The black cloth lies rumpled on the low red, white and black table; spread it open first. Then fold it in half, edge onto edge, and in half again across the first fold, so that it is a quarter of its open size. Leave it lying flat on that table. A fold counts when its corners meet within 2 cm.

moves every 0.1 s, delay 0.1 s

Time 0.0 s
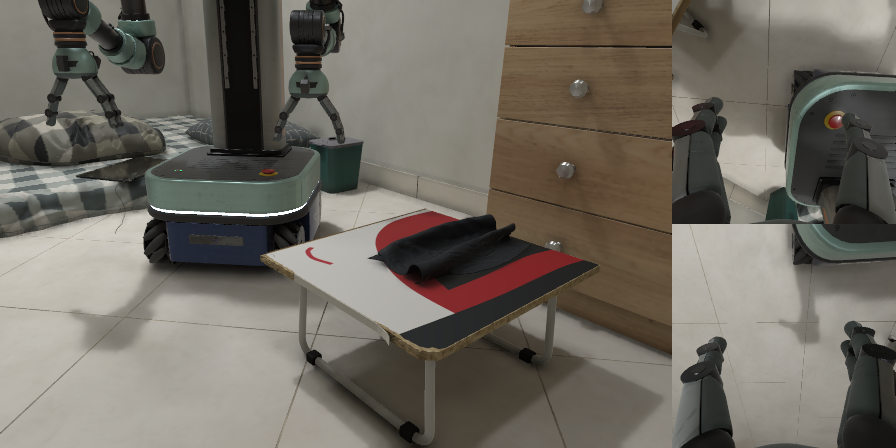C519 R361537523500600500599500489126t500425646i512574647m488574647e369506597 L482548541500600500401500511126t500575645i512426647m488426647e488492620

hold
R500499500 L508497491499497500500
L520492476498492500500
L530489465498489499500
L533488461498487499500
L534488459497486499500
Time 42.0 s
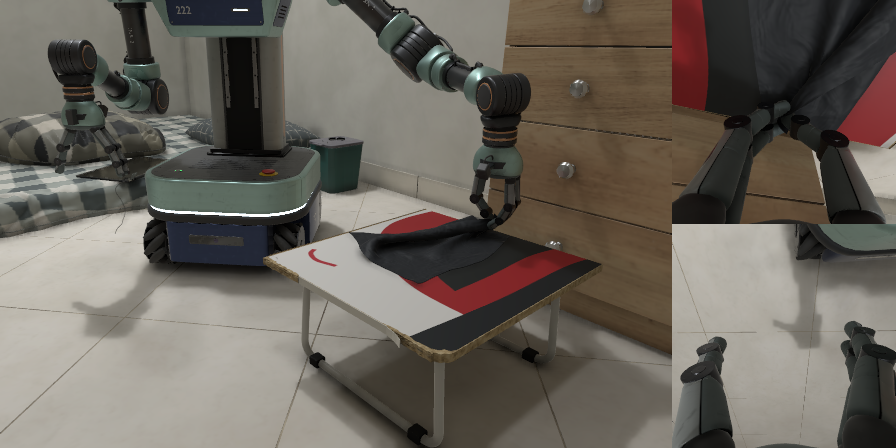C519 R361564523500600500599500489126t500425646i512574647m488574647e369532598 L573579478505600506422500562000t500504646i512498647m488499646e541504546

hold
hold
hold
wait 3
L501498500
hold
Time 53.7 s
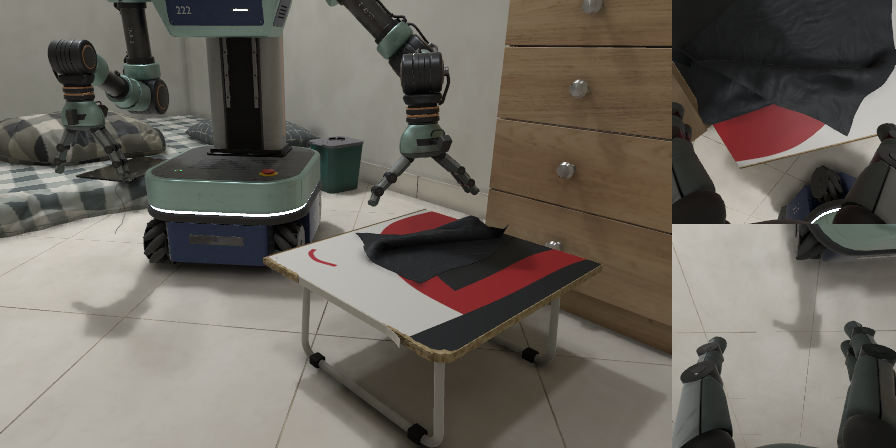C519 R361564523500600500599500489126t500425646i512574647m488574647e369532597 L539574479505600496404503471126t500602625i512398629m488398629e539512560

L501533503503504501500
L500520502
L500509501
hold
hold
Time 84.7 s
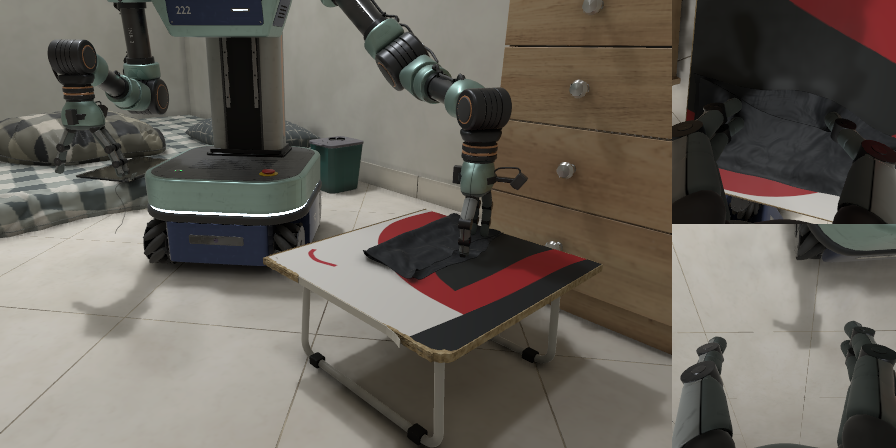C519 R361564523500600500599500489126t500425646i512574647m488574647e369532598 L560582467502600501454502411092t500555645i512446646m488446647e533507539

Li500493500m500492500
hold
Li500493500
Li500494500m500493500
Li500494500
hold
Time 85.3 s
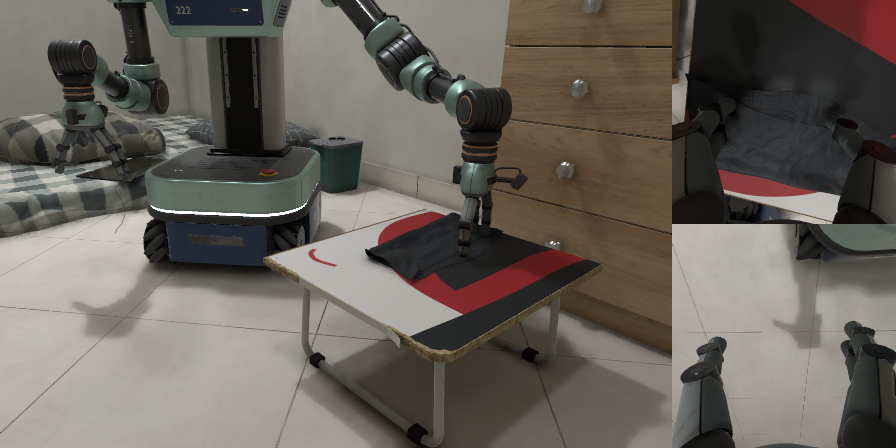C519 R361564523500600500599500489126t500425646i512574647m488574647e369532598 L560582467501600501454501411101t500555645i512438647m488437647e534507540

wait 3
Lt500499501
hold
hold
Li500496500m500495500
hold
Li500496500
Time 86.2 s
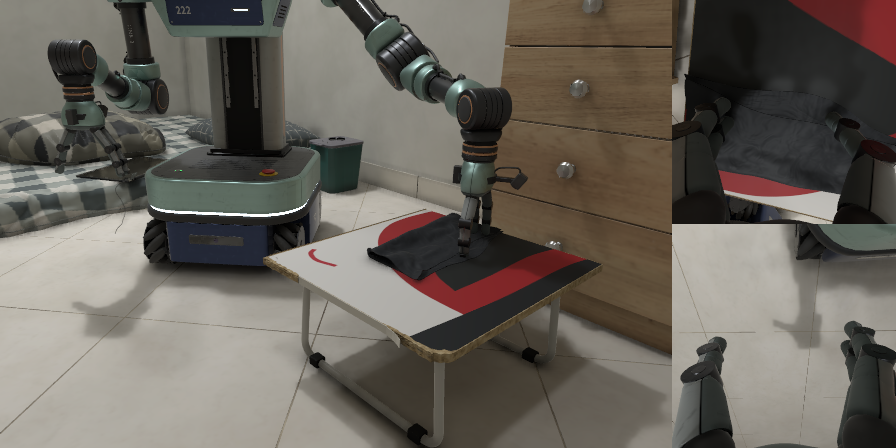C519 R361564523500600500599500489126t500425646i512574647m488574647e369532597 L560582467501600500454501411107t500556645i512432647m488432647e534507540

hold
hold
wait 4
L500491502
L500482502
L500483500
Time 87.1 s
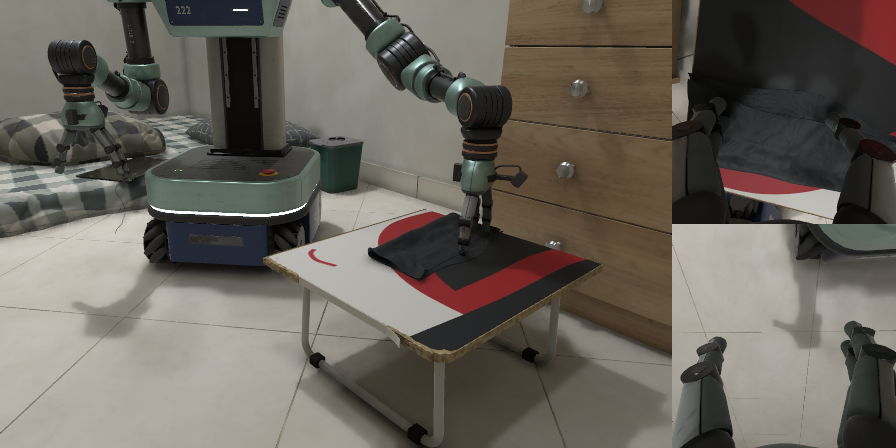C519 R361564523500600500599500489126t500425646i512574647m488574647e369532597 L560579467501600501454501411108t500555646i512429647m488430647e535507541

hold
hold
hold
L496487501499503499500t500505500i500504500m500503500
L491476502498506499500t500497500i500512500m500511500
L487473503498508499500i500512500m500511500
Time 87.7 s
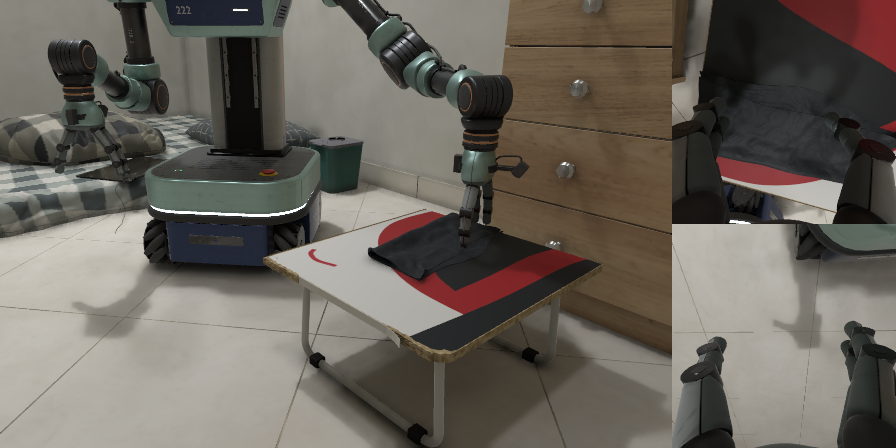C519 R361564523500600500599500489126t500425646i512574647m488574647e369532597 L559574467502600500452501412108t500557646i512432647m488431647e538506544

L483476505498508499500i500511500m500510500
L478479507498509499500i500511500m500510500
L475480509499509498500t500498500i500512500m500510500
L473482509499509498500t500497500i500511500m500510500
L476483508498508498500t500495500i500512500m500510500
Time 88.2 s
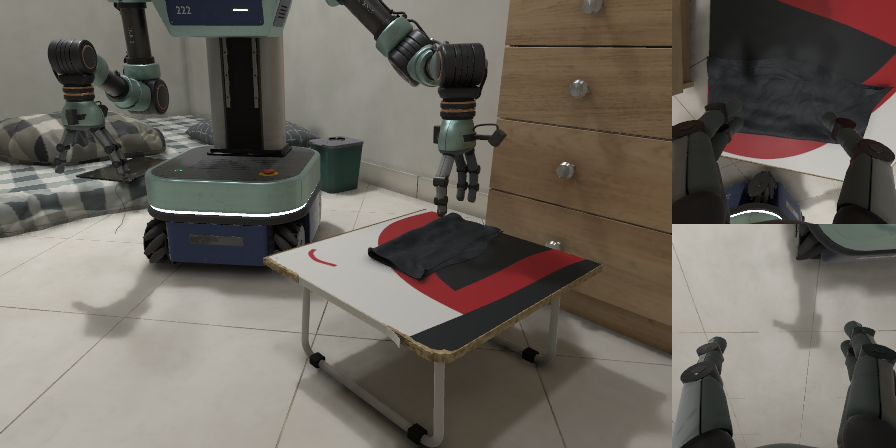C519 R361564523500600500599500489126t500425646i512574647m488574647e369532597 L548563470505600496439500421085t500551646i512451647m488449647e542506552

L485489505499505499500t500494500i500512500m500511500
Lt500493500i500512500m500511500
L499499500t500493500i500512500m500511500
Lt500493500i500511500m500512500
Lt500492500i500505500m500512500
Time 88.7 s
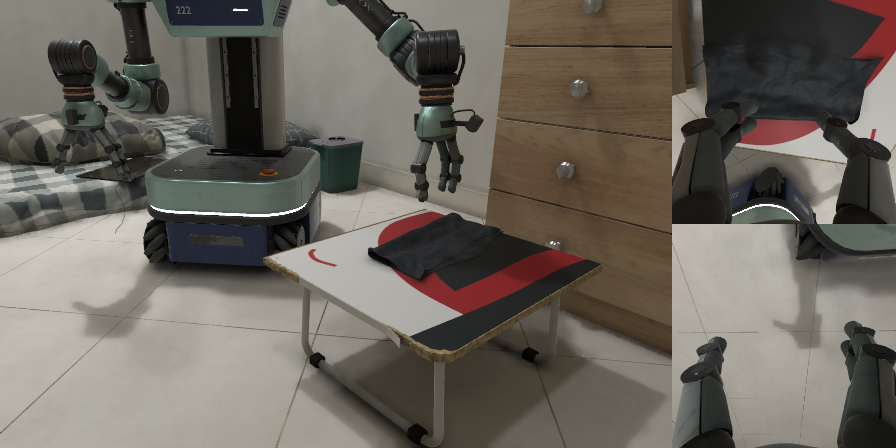C519 R361564523500600500599500489126t500425646i512574647m488574647e369532597 L543560472506600495434500425060t500543646i512468647m488464647e543506554

Lt500489500i500505500m500506500
Lt500488500m500505500
Lt500497499i500505499m500504499
Lt500490497i500509498m500510497
Lt500497500i500500499m500501500
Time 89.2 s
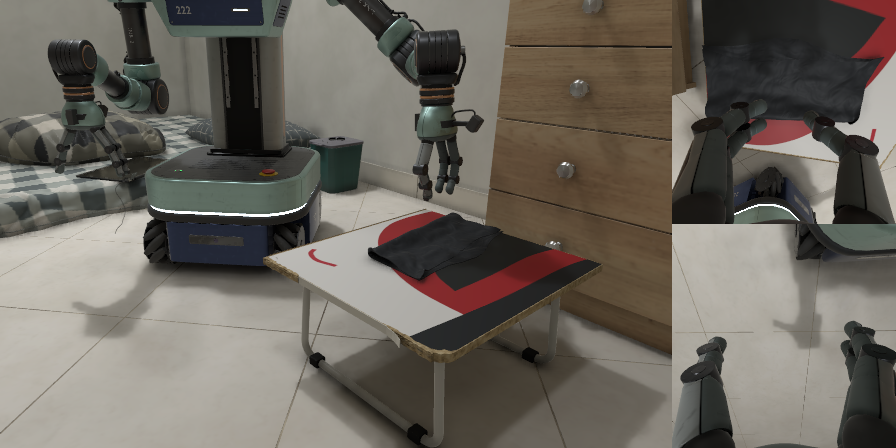C519 R361564523500600500599500489126t500425646i512574647m488574647e369532597 L543560472506600495434500425039t500531646i512475646m488474647e543506554

L500502500i500498500
L503516497502500501500t500501501i500496501m500496501
L506532494505500502500
L505538494505500503500
L503534496503500502500
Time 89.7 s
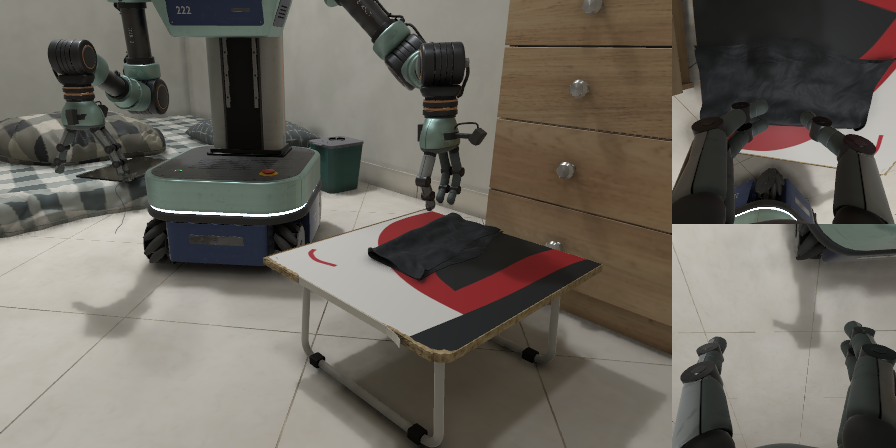C519 R361564523500600500599500489126t500425646i512574647m488574647e369532598 L545569470504600500434502425036t500527645i512474646m488475647e536510549

L502528498
L501522499
L500515500
L500511501
L500506500
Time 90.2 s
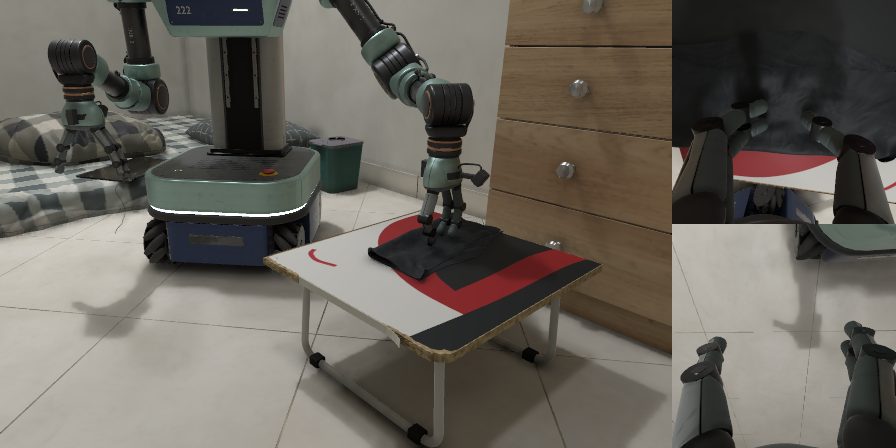C519 R361564523500600500599500489126t500425646i512574647m488574647e369532598 L545582469502600501434502425036t500527645i512474646m488474647e531513546

L500503501
hold
hold
Lt500498501i500504500m500504500
Lt500497501i500505500m500505500
Lt500496501
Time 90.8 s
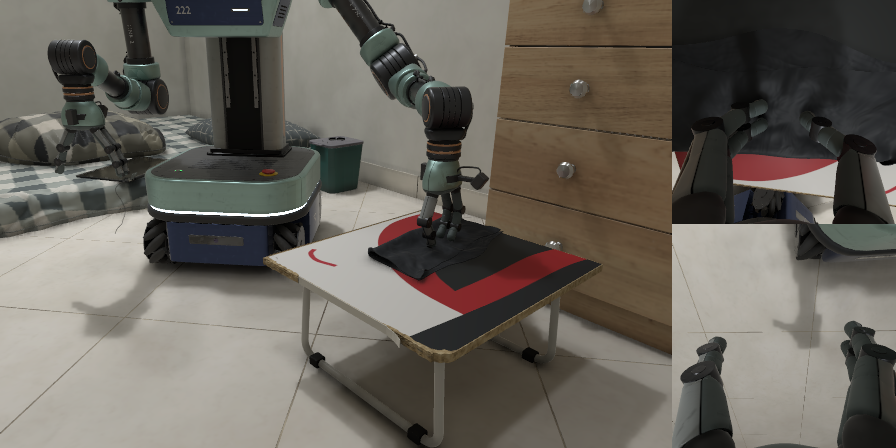C519 R361564523500600500599500489126t500425646i512574647m488574647e369532597 L545582469502600501434502425033t500526645i512476647m488475647e531513546

Lt500496500i500505500m500505500
Lt500495500i500505500m500505500
Lt500495500i500505500m500505500
Lt500501500i500505500m500505500
Lt500502500i500505500m500505500
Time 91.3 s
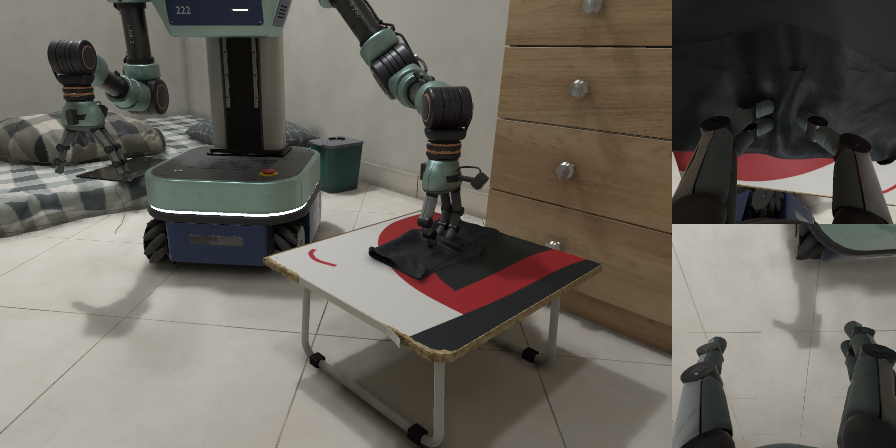C519 R361564523500600500599500489126t500425646i512574647m488574647e369532597 L545582469502600500434501425022t500521645i512483647m488482647e531513546

Li500505500m500505500
Li500505500m500505500
Li500505500m500505500
Li500505500m500505500
Li500505500m500505500
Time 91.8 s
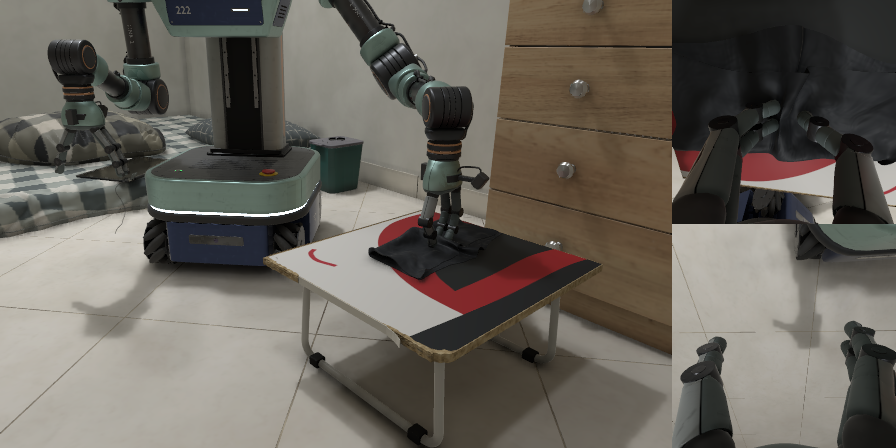C519 R361564523500600500599500489126t500425646i512574647m488574647e369532597 L545582469502600500434502425018t500523645i512489647m488488647e531513546

Li500505500m500505500
Li500505500m500505500
Li500505500m500505500
Li500505500m500505500
Li500505500m500505500
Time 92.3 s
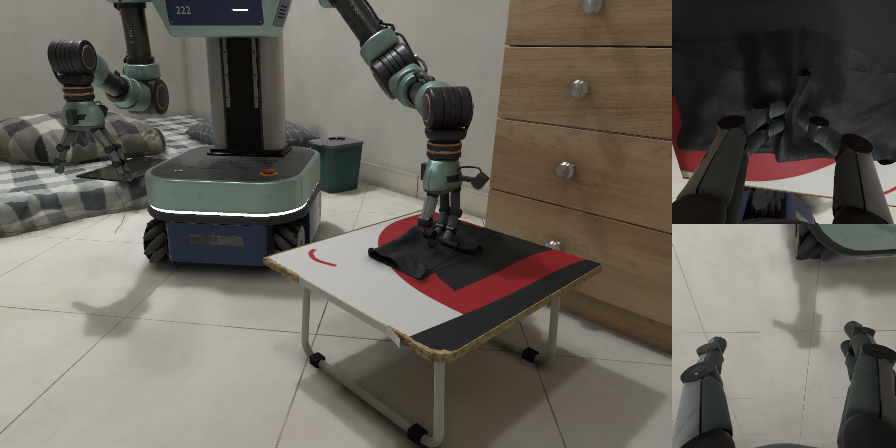C519 R361564523500600500599500489126t500425646i512574647m488574647e369532597 L545582469502600501434502425011t500523645i512496647m488495647e531513546

Li500501499m500500499
Lt500490497i500507496m500507496
Lt500480493i500514492m500513493
Lt500475489i500517490m500518490
Lt500480491m500514492
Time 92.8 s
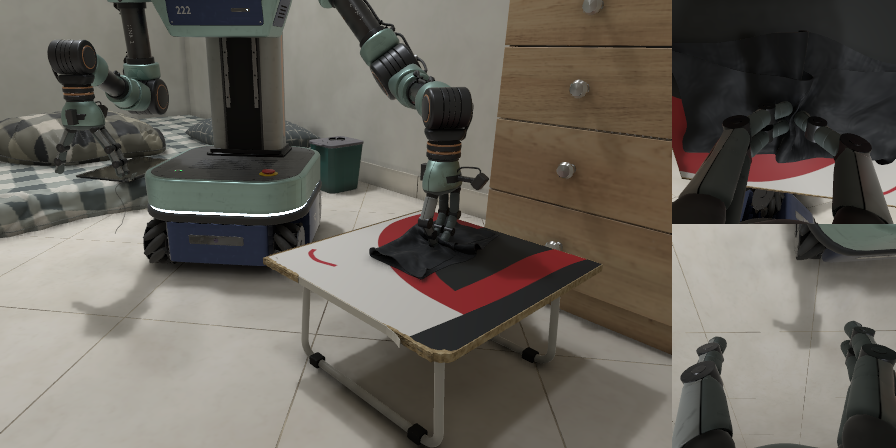C519 R361564523500600500599500489126t500425646i512574647m488574647e369532597 L545582469502600501434502425000t500516643i512502644m488502644e531513546

Li500515492m500513493
hold
hold
L500494502
L500487502
L500482501
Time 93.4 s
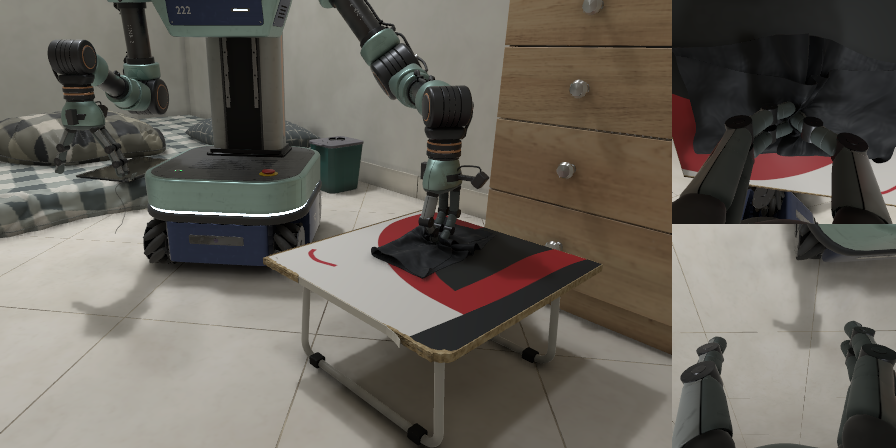C519 R361564523500600500599500489126t500425646i512574647m488574647e369532597 L545580469502600501434502425000t500516643i512504644m488503643e532512547

L500480500
L500480500
L499481500
L499487501
L500495501
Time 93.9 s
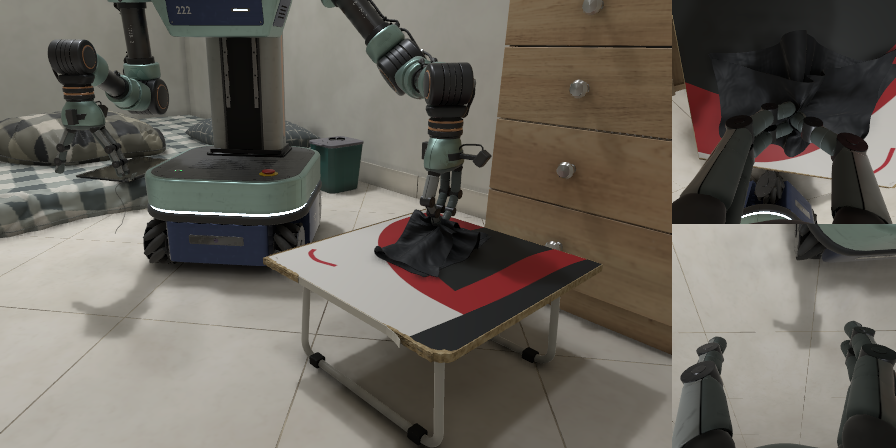C519 R361564523500600500599500489126t500425646i512574647m488574647e369532597 L545571469503600501434502425000t500516643i512504644m488503643e535510548

Lt500481492
hold
Li500514492m500513493
Lt500481491i500515492
L500498500
L499488501m500514492
L499474502i500515491
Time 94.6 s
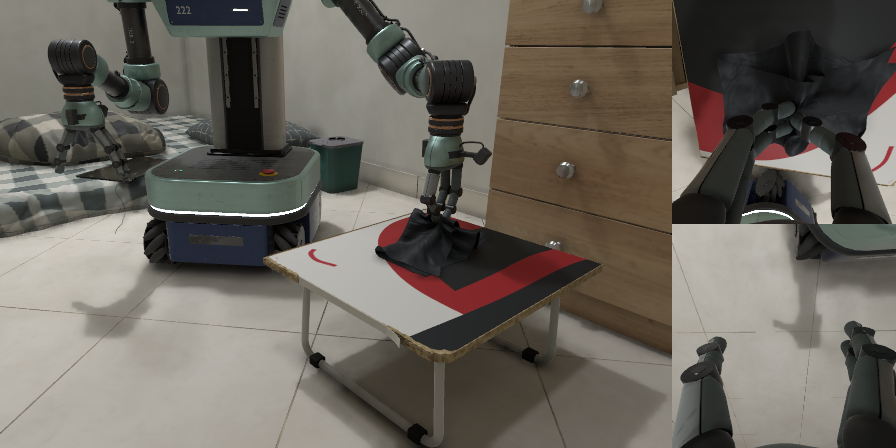C519 R361564523500600500599500489126t500425646i512574647m488574647e369532597 L545570469502600501434502425000t500515643i512504645m488503644e536510548

L499467503
L498466504500501499500
L498467504498503497500
L497465504496505495500
L497466505496506493500
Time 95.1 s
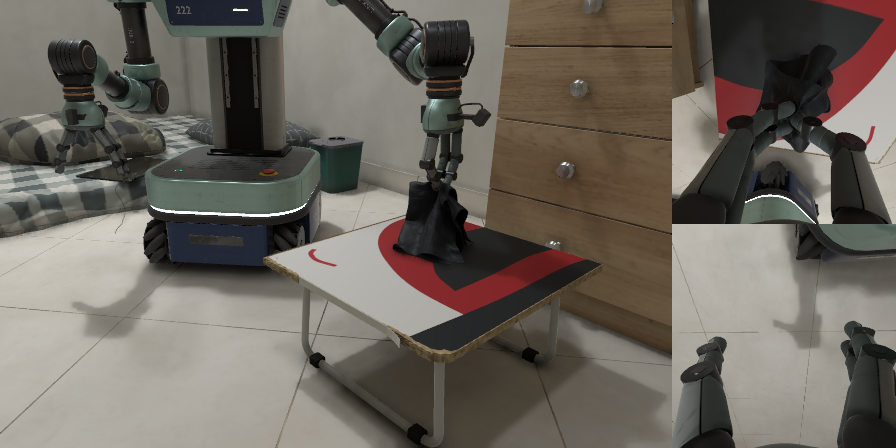C519 R361564523500600500599500489126t500425646i512574647m488574647e369532597 L544553471507600498431503428000t500515643i512504645m488503644e544503551

L497467505496506493500
L498477504497505496500
hold
hold
hold
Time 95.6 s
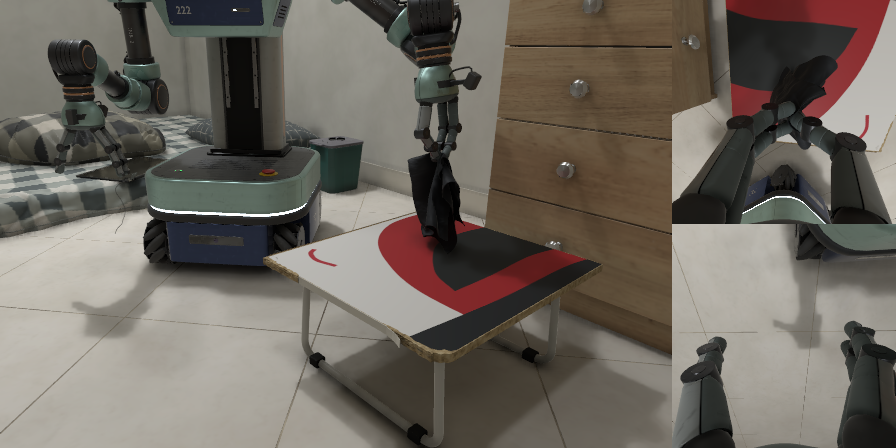C519 R361564523500600500599500489126t500425646i512574647m488574647e369532597 L544543472513599493426505432000t500515643i512504645m488503644e549499554

hold
hold
hold
hold
hold
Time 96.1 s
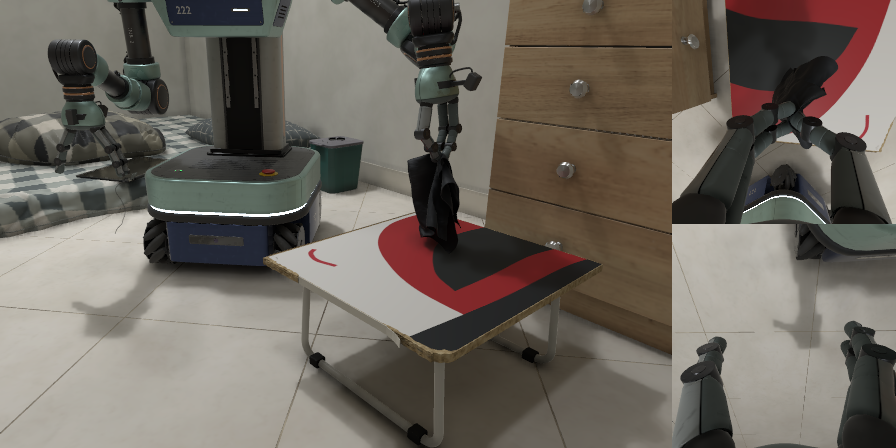C519 R361564523500600500599500489126t500425646i512574647m488574647e369532597 L544543472513599493426505432000t500515643i512504645m488503644e549499554

hold
hold
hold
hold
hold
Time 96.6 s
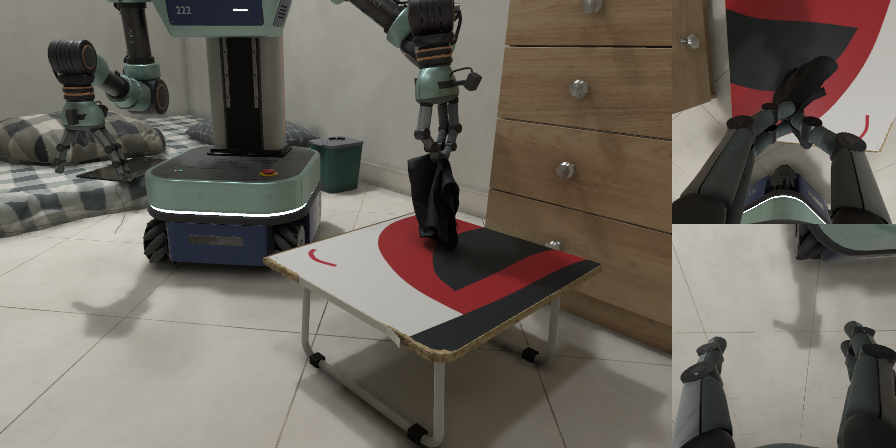C519 R361564523500600500599500489126t500425646i512574647m488574647e369532597 L544543472513599493426505432000t500515643i512504645m488503644e549499554

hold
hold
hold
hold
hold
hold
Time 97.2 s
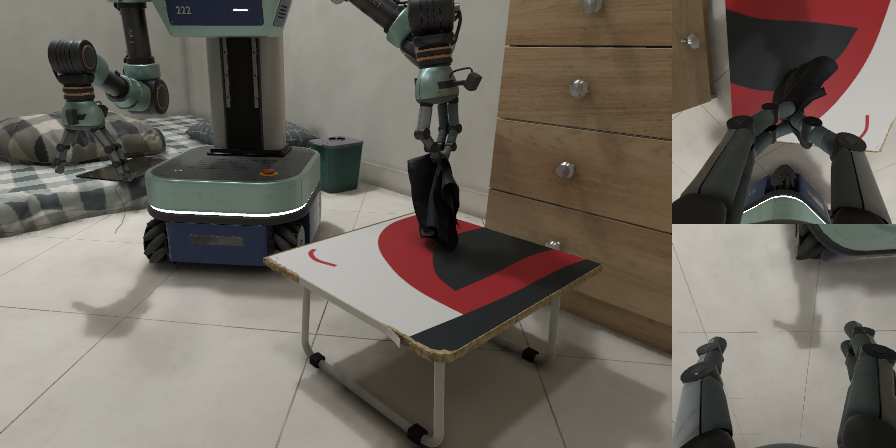C519 R361564523500600500599500489126t500425646i512574647m488574647e369532597 L544544472513599493426505432000t500515643i512504645m488503644e549499554

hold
L491503496502501498500
L481509492505501497500
L476516490506501498500
L479518490506501498500
L480521488506501498500
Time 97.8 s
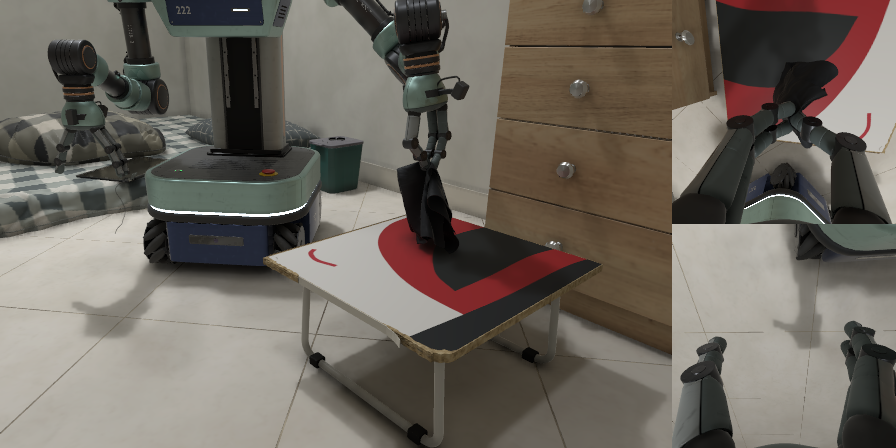C519 R361564523500600500599500489126t500425646i512574647m488574647e369532597 L537549469515599500426511434000t500515643i512504645m488503644e533511545

L480521486505501498500
L479522484505500498500
L479522483505500498500
L480521484505500498500
L480520484505500498500
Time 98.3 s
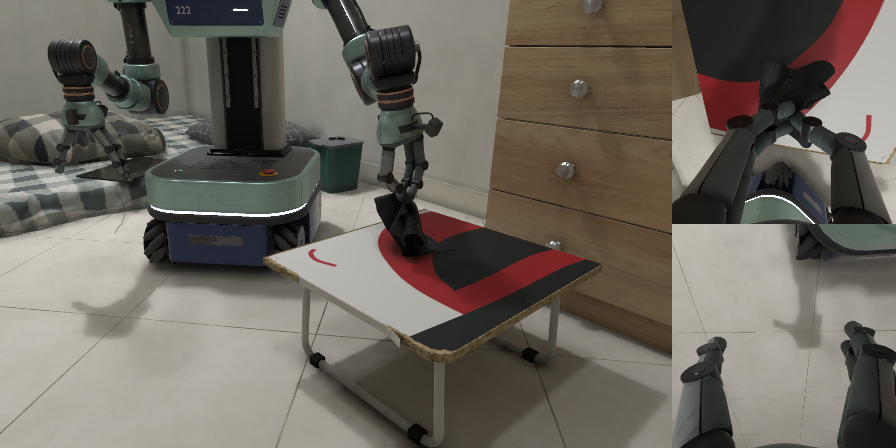C519 R361564523500600500599500489126t500425646i512574647m488574647e369532598 L527559462518598509426519436000t500515643i512504645m488503644e517516535

L482519485504500498500
L483518486504500498500
L483517487
L483516486
L485516487
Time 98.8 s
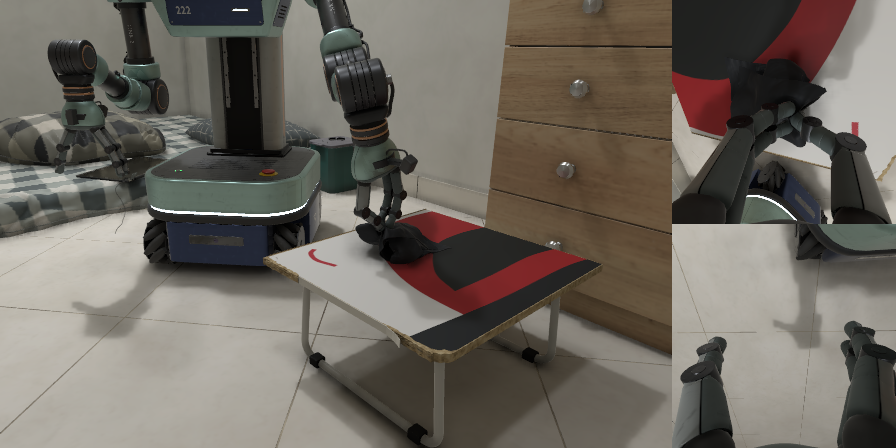C519 R361564523500600500599500489126t500425646i512574647m488574647e369532598 L518570454521596517426527438000t500515643i512504645m488503644e502513524

L485516487
L486516488
L486514489
L492508494
L497502498
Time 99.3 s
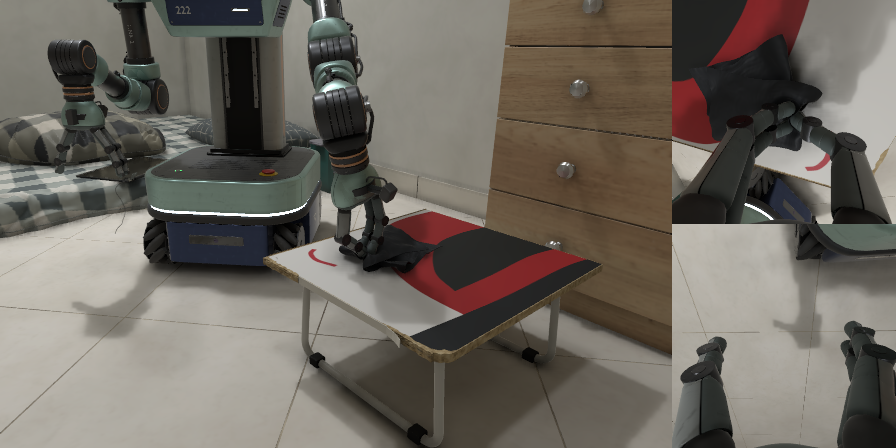C519 R361564523500600500599500489126t500425646i512574647m488574647e369532598 L510579448521596517427527438000t500515643i512504645m488503644e495506516

hold
hold
L500498500498500501500
L499497500497500503500t500486494i500507495m500506496
Lt500497499i500490500m500490501
